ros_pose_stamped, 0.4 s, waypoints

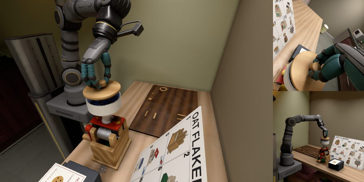R 400 -214 297, 5 -3 -100, -27 -96 2, 20, tips 13 21 104, 18 52 105, 4 54 105. Base. Camera 602 -468 453, -31 80 -51, 94 35 -2
pose: {position: {x: 0.3995, y: -0.2142, z: 0.2965}, orientation: {x: 0.991, y: -0.135, z: 0.025, w: 0.013}}
gripper: {position: 0.0195}
thumb: {thumb_x: 0.0128, thumb_y: 0.0205, thumb_z: 0.1043}
index: {index_x: 0.0182, index_y: 0.0517, index_z: 0.1053}
middle: {middle_x: 0.0039, middle_y: 0.0535, middle_z: 0.1053}
base: {forward: 0.0000, left: 0.0000, turn_left: 0.000}

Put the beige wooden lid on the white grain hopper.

pose: {position: {x: 0.3998, y: -0.2144, z: 0.2915}, orientation: {x: 0.990, y: -0.136, z: 0.021, w: 0.015}}
gripper: {position: 0.0040}
thumb: {thumb_x: 0.0137, thumb_y: 0.0297, thumb_z: 0.1023}
index: {index_x: 0.0175, index_y: 0.0436, index_z: 0.1024}
middle: {middle_x: 0.0041, middle_y: 0.0519, middle_z: 0.1047}
base: {forward: -0.0001, left: 0.0000, turn_left: 0.000}
